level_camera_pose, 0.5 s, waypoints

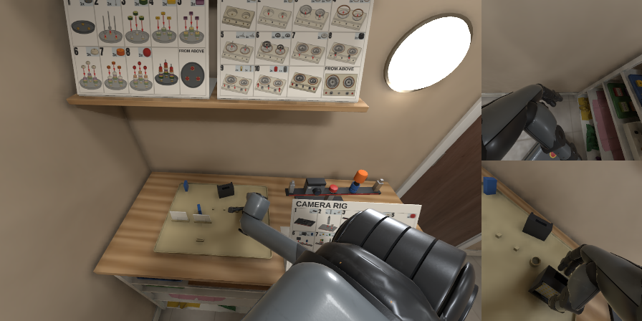R 44 707 454, 0 100 0, 6 0 100, 50, tips 16 14 124, 27 80 124, 6 81 125, -13 41 66. L -358 930 -129, 41 60 69, 81 -59 3, 96, tips 17 13 122, 29 -106 123, 6 -107 125, -18 -107 121. Base. Head -40 42. Camera 1656, 0 67 74, 100 0 0
R511677364500600500506500600050t500500500i500500500m500500500r500500500 L411733218541560569581441503096t500500500i500500500m500500500r500500500 B500500500 E500500

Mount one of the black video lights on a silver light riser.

R511680364500600500506500600043t500506500i500496500m500496500
